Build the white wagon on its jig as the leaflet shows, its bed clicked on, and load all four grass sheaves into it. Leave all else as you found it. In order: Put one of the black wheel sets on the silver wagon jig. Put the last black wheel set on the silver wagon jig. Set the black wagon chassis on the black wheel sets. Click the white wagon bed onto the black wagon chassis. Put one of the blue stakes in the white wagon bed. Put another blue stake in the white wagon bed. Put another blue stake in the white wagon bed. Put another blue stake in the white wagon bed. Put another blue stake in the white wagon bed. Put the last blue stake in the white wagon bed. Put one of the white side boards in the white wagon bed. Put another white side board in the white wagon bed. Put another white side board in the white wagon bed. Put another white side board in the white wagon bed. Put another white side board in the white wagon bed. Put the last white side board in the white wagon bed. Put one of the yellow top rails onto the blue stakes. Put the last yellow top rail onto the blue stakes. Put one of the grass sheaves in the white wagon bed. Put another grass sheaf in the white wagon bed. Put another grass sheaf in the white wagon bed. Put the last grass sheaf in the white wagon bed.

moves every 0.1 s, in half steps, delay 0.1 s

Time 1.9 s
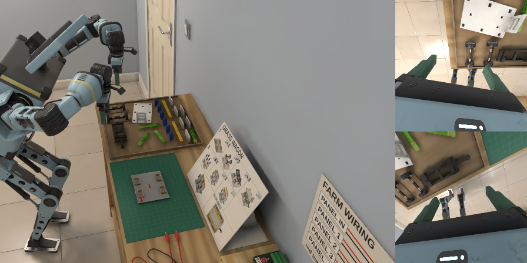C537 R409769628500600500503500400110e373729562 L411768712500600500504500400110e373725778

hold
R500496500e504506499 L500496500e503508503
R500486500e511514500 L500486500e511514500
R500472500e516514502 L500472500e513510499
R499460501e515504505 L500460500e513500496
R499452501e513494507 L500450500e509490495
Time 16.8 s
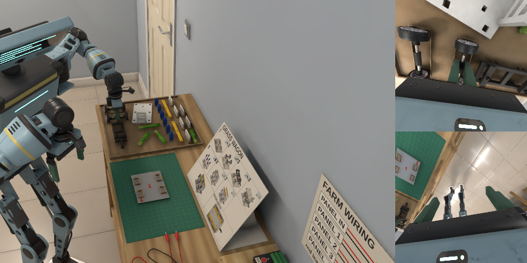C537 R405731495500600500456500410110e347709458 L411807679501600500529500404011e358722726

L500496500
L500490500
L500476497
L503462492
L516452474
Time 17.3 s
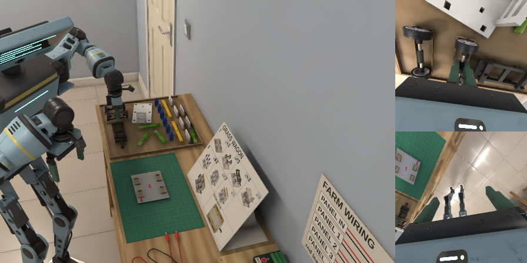C537 R405731495500600500456500410110e347709458 L411803678501600500529500404011e357722726

L530450453e551510499
L539458430e589510493
L545468414e619504483
L541478404e630504471
L537484399e631496458
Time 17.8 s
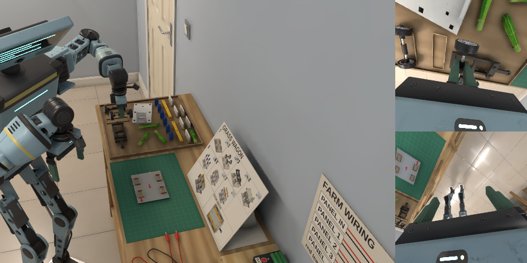C537 R405731495500600500456500410110e347709458 L420792663501600500529500404011e375723724

L537488396500500500500
L540488396
L540494399
L542494399e604486418
L544496401
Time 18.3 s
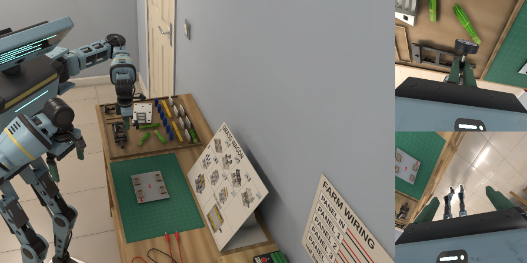C537 R405731495500600500456500410110e347710458 L430789635500600501530501404011e410721708

L545496399
L544500398
L544502401
L544502401e552494401
L545502399
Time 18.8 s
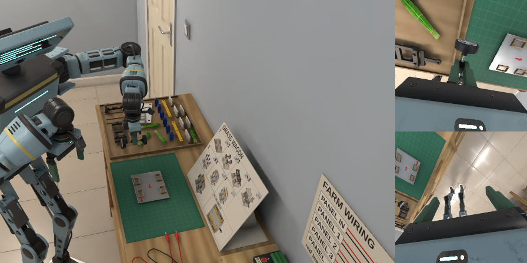C537 R405731495500600500456500410110e347710458 L443789604500600501530501404011e432719681

L544502398
L542506399
L544508401
L545512402499498501500e513508397
L545514402
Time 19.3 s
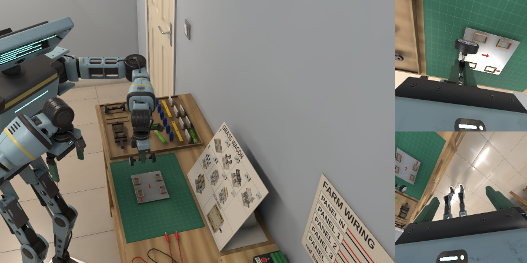C537 R405731495500600500456500410110e347710458 L455790576500600501530501405011e441720653

L544520404499500499500
L538528415
L530530433
L521526461
L510516485
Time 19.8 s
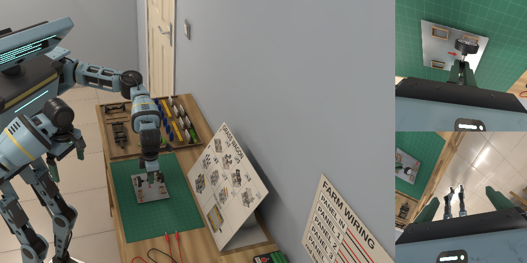C537 R405731495500600500456500410110e347709458 L465797553499600501530501405011e440725625

L504506499
L501502501
hold
hold
hold
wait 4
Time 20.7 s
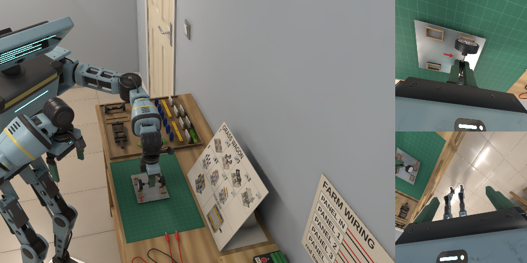C537 R405731495500600500456500410110e347709458 L466798553500600500530500405011e439727622

L500502500
L500504497
L499506496
L499510496
L500514497
L500516500
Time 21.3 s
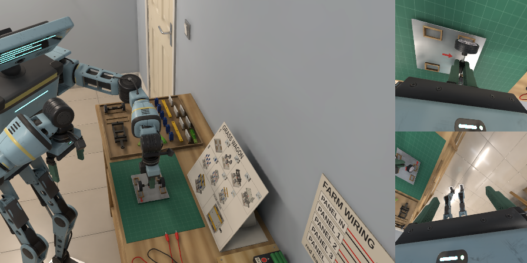C537 R405731495500600500456500410110e347709458 L466800552500600500530500405011e438728622

L501516501
L501518501
L500518500
L500512500
L500506500
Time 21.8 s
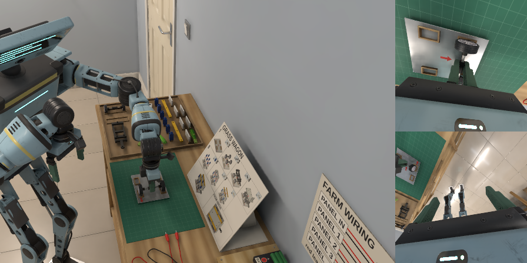C537 R405731495500600500456500410110e347709458 L466805552500600500530500405011e438731621

L500502500499502499500
hold
L500498500500500500500
hold
hold
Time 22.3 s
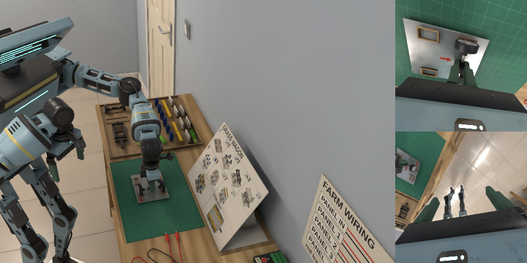C537 R405731495500600500456500410110e347709458 L466805552500600500530500404011e438731621

hold
hold
L500500500500500500516
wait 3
L500498500
L500494500
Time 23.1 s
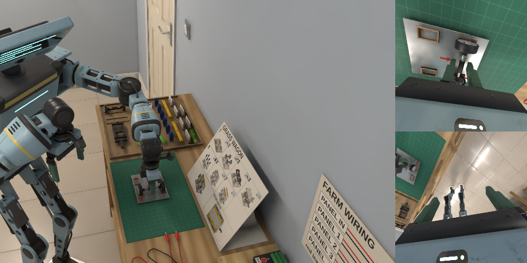C537 R405731495500600500456500410110e347709458 L466805552500600500530500404027e438731621

L500482503e503482503
L497464506
L491450520
L482446542
L473450567
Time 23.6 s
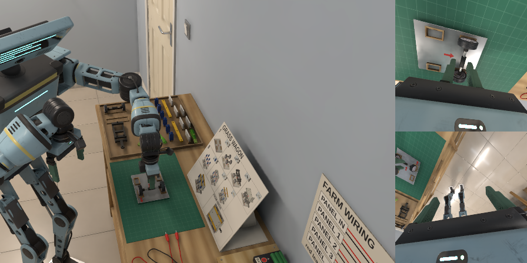C537 R405731495500600500456500410110e347709458 L465798554501600500530500404027e439726625

L465462585
L461474595e503474602
L459482596
L459486599
L458488601
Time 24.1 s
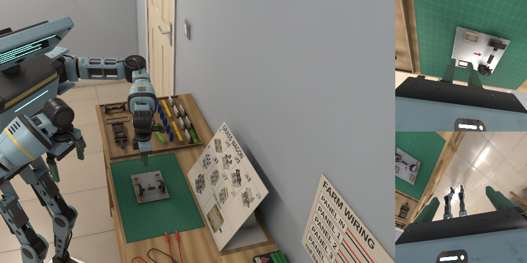C537 R405731495500600500456500410110e347709458 L456788577501600499530499404027e441719651

L458490601
L458494601
L458496601e458494598
L458496601e451494593
L458498601
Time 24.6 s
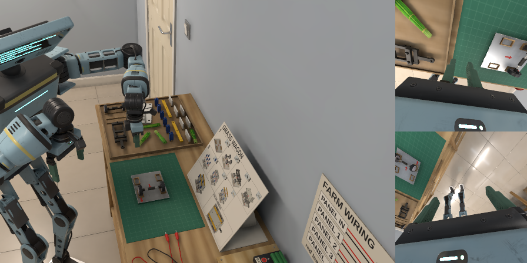C537 R405731495500600500456500410110e347709458 L445786601501600499530499405027e433717679

L458500601
L459500599503502500500
L459500599
L458502601
L459504599
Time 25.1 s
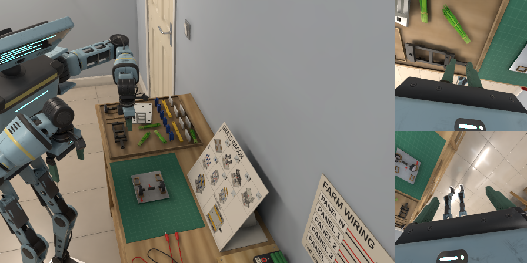C537 R405731495500600500456500410110e347710458 L433785632501600500529500404027e413720706

L460504601
L463504601
L465506599500500500500e367520543
L462508599
L459508599
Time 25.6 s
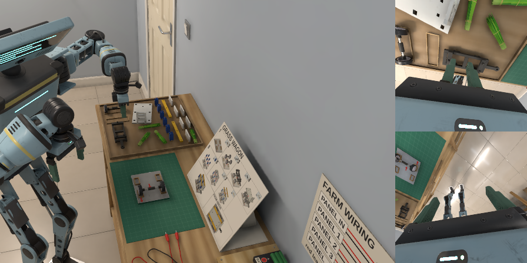C537 R405731495500600500456500410110e347710458 L422786660501600500529500404027e378724723

L456508596e371502506
L454514594e378502497
L455518595e389498487
L458524589e407494483
L467528578e431496483
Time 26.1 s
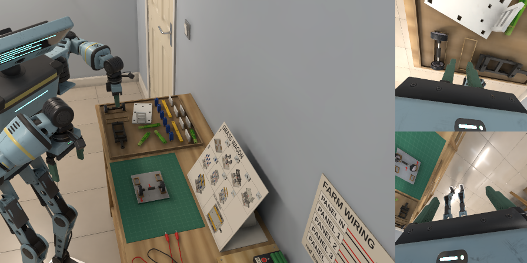C537 R405731495500600500456500410110e347709458 L410790687501600500529500404027e343725724

L477526557
L488520531
L495510510
L500504503
hold
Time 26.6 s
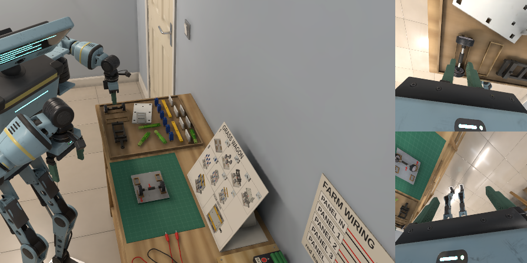C537 R405731495500600500456500410110e347710458 L404795700501600500529500404027e332724722

hold
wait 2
L499506499
L500512500
L501526499
L501540499e510514502
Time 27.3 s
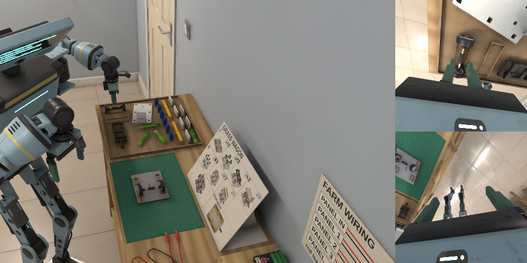C537 R405731495500600500456500410110e347710458 L404797700501600500529500404027e333724722

L500542500
L500536500e513498505
L500522500e514484506
L500510500e513482505
L500504500
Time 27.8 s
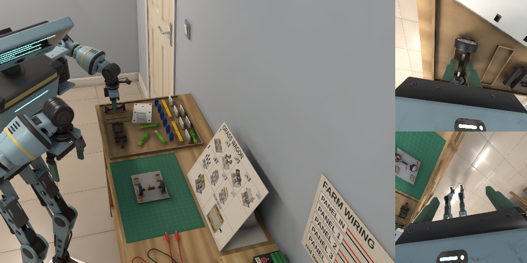C537 R405731495500600500456500410110e347709458 L405806700501600500529500404027e336724723

hold
hold
L500500500500498500474
hold
hold
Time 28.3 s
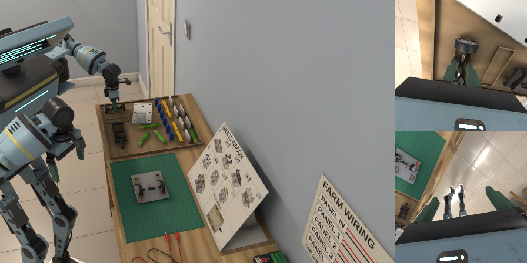C537 R405731495500600500456500410110e347709458 L405807700501600500530500404017e337723723

hold
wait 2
L500498500
L500494500
L499484499
L500470497
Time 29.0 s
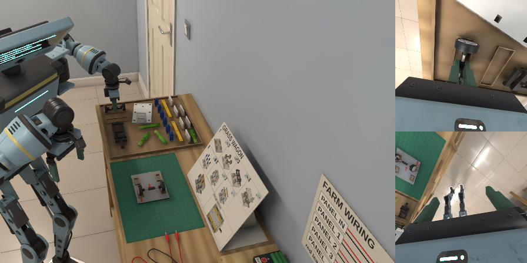C537 R405731495500600500456500410110e347709458 L405806700501600500530500404011e337723723

L506458486
L515452466e513496505
L526456443e537504510
L535464423e566508515
L539474411e589512515
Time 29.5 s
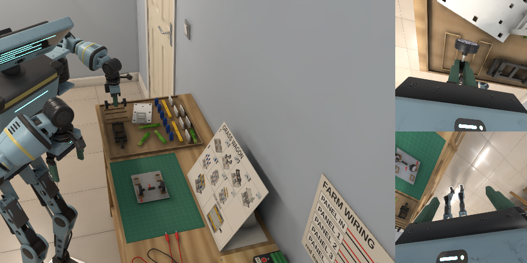C537 R405731495500600500456500410110e347710458 L409794690501600500530500405011e340721724

L542482408
L542488408
L542490405
L541492404
L541494404
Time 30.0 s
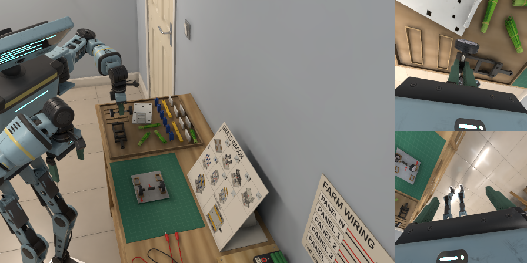C537 R405731495500600500456500410110e347709458 L420790664501600501530500404011e370723725

L539496405
L539496405
L541498404
L541500404
L542502405e597490422
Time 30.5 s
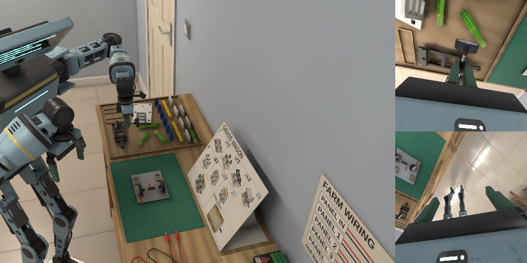C537 R405731495500600500456500410110e347709458 L431789637501600501530500404011e405721711

L542502405e587486418
L542502405e577490413
L539504405e568496411
L539506405e559498408
L542508405
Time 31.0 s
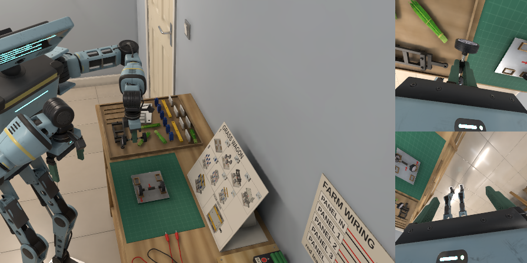C537 R405731495500600500456500410110e347709458 L442790611500600501530500405011e428719687

L542508405
L539510405
L539514405
L541518406e521510403
L538524415e514512410
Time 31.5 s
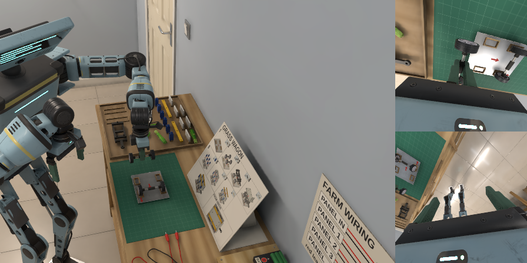C537 R405731495500600500456500410110e347710458 L454794584500600501530500405011e440721660

L533530427e506518422
L523530451
L512518475
L504510493
L503504500
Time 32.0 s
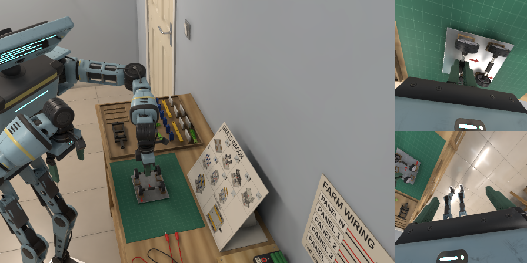C537 R405731495500600500456500410110e347709458 L460800570501600500530500404011e441725642

L501502501
hold
hold
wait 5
L501504501
L501508501
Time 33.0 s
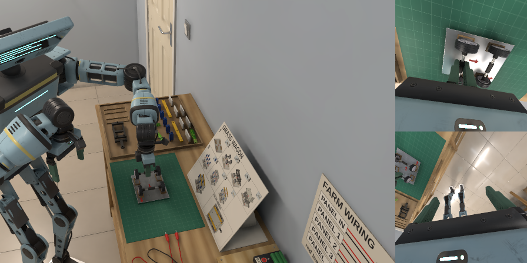C537 R405731495500600500456500410110e347709458 L460800570501600500530500404011e441726642

L500512500
L500514500
L500516500
L500516500
L499512501
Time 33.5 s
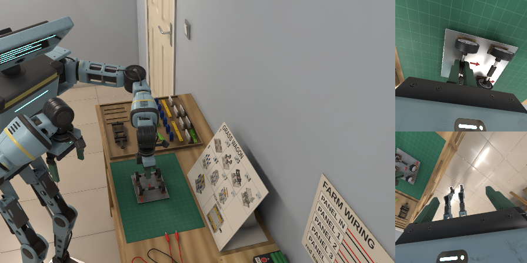C537 R405731495500600500456500410110e347709458 L460804570501600500530500404011e441727641

L500506500
hold
L499500499
hold
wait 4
L500500500500498500516
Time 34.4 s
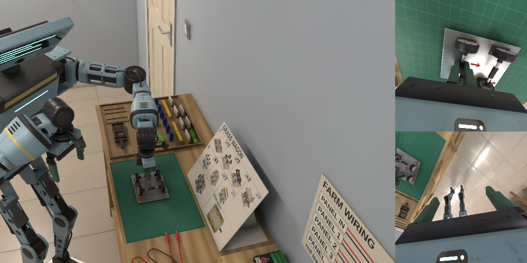C537 R405731495500600500456500410110e347709458 L460806570501600500530500404011e441728641

hold
hold
hold
L500498500
L500494500
L500482500500502500500
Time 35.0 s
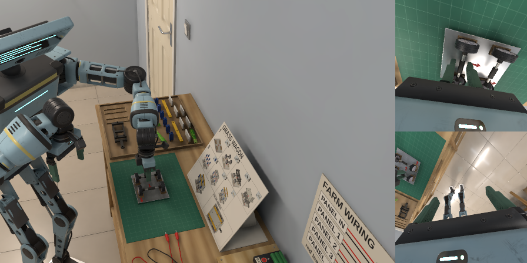C537 R405731495500600500456500410110e347709458 L460805570501600500530500405027e441728641

L500466503500504500500
L495454510500510500500
L490448521500518500500e502466526
L483450535500526500500
L477458549501532501500
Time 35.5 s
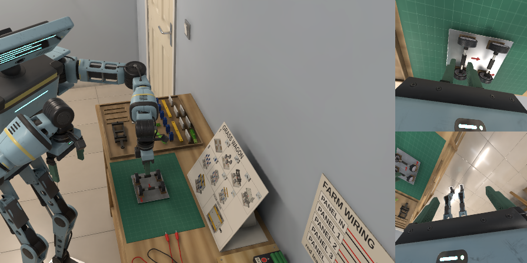C537 R405731495500600500456500410110e347709458 L459796572501600500523500403027e441723645

L472470557501534501540
L469478563500536500540
L467484564500536500540
L467486564501534501540
L466490566501534501533
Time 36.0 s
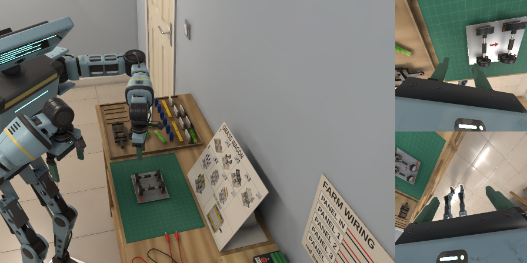C537 R405731495500600500456500410110e347710458 L451787588501600500490500401062e439718663

L467494567501534501500e476490564
L467496567501536501500
L467498567501536501500
L467500567500534500500
L467502567500534500500
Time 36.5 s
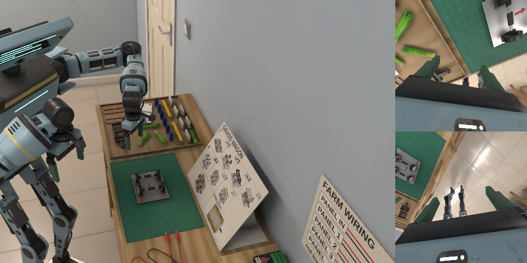C537 R405731495500600500456500410110e347709458 L442786606501600500457500410095e432717681

L466504566501534501500
L467504564501534501500
L467506564501534501500
L467508567500534500500
L467510567500536500500
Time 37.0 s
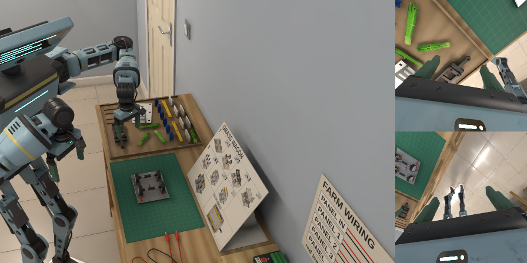C537 R405731495500600500456500410110e347710458 L433786625500600500430500429095e419719699

L466512566501536501500
L470516564501534501500
L476520564500534500500
L477526557500532500500
L476530545500530500500
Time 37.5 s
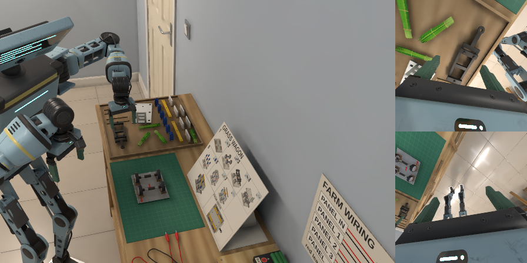C537 R405731495500600500456500410110e347710458 L424790643500600500410500456095e399722715

L481528529500522500500
L488518514501512499500
L496510504
hold
L500500500
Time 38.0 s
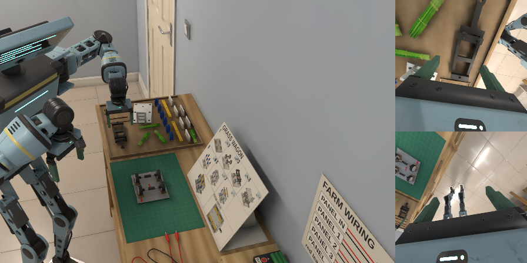C537 R405731495500600500456500410110e347709458 L420796650501600500404501472095e391722719

hold
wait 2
L497504500500500500481
L494512500
L490526498499502501500
L487540498
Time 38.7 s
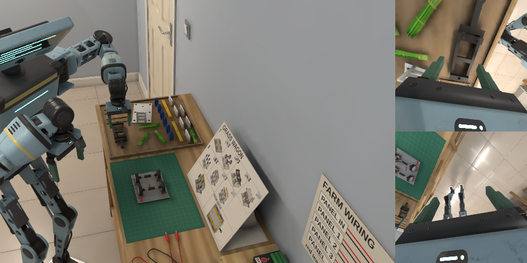C537 R405731495500600500456500410110e347709458 L419798650501600500404501472076e391722719

L489542500
L494536500
L499524499
L500512500
hold
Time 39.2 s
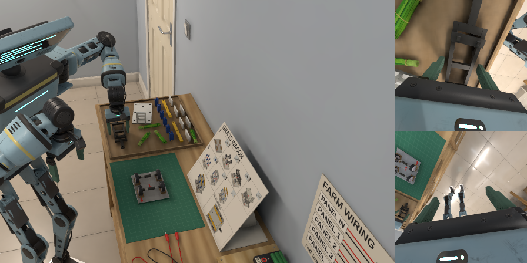C537 R405731495500600500456500410110e347709458 L417807650500600499404500473076e394723718

hold
L500500500500500500460
L500500500500500500460
L500500500500500500460
L500500500500500500460
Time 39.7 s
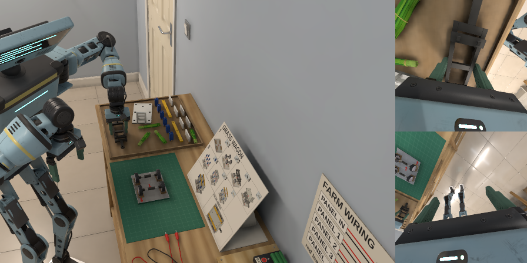C537 R405731495500600500456500410110e347709458 L417808650500600499404500473059e394723717

L500500500500500500490
L500500500500500500490
L500498500500500500490
L500496500
L501490499
L506474495
L515460486
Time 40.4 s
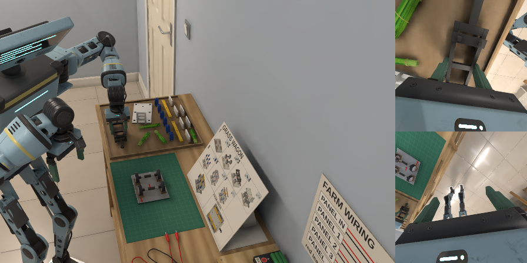C537 R405731495500600500456500410110e347709458 L417807650500600499404500473055e394723718

L524452464
L531452440501498501500
L539458419e593490445
L542466408
L548474405
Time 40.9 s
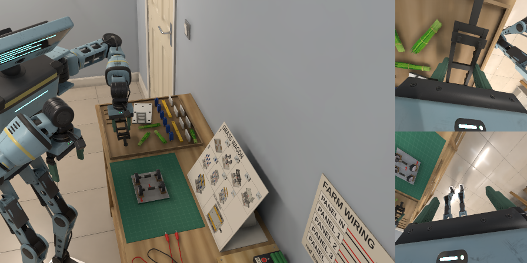C537 R405731495500600500456500410110e347709458 L424795637499600500404499472055e407722710

L547482404
L548484405499500499500
L549486404
L551490402e556488405
L551494402e549488401
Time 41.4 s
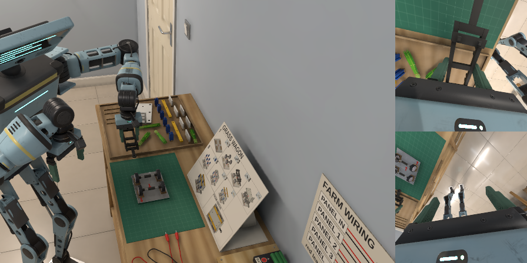C537 R405731495500600500456500410110e347709458 L438789610500600500404500472055e430719685

L551494402500498497500
L548498402
L549500404
L551506405
L551514405e511510398
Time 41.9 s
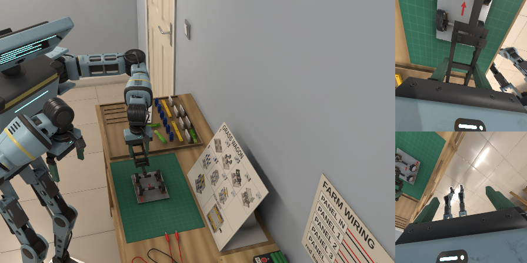C537 R405731495500600500456500410110e347710458 L450788586500600501404500471055e440718657

L545524411e506514401
L537536429e499522418
L527544453
L516532476499498499500
L506520495
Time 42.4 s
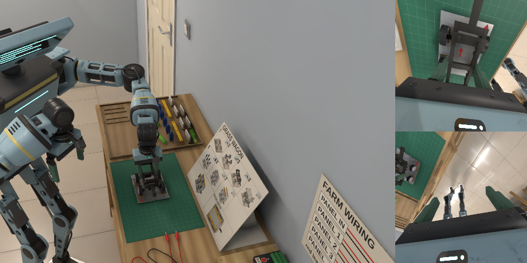C537 R405731495500600500456500410110e347709458 L462796562500600501404501471055e441723633

hold
L501502501
hold
L500500500
hold
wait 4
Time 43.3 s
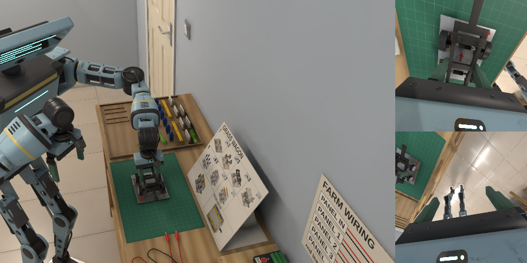C537 R405731495500600500456500410110e347710458 L463799561501600500405501470055e441725632

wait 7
L500504500
L499506501
L499510501
L500514500
L500514500
L500512500
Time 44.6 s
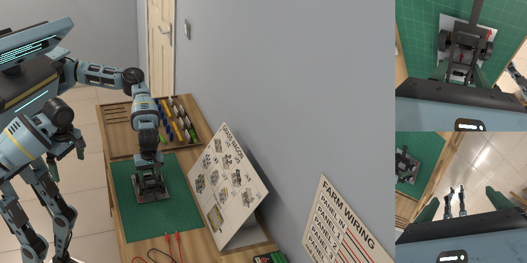C537 R405731495500600500456500410110e347709458 L463801561501600500405501470055e441726632

L500508500
L500504500
hold
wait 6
L500500500500500500515
hold
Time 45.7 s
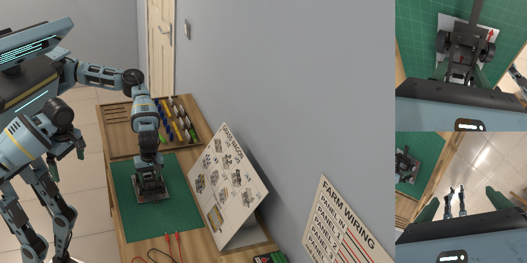C537 R405731495500600500456500410110e347710458 L463803561501600500404501470055e440727632

hold
hold
hold
L500496500
L500486500
L500474500
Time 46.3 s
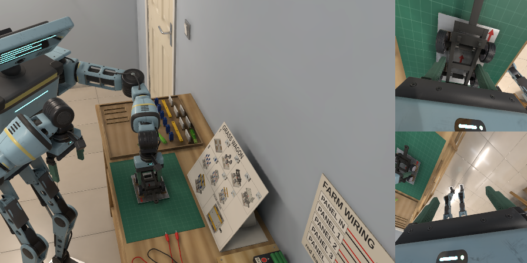C537 R405731495500600500456500410110e347710458 L463803561501600500405501470070e441727632

L500468500
L500468500
L500474500
L500484500
L500492500
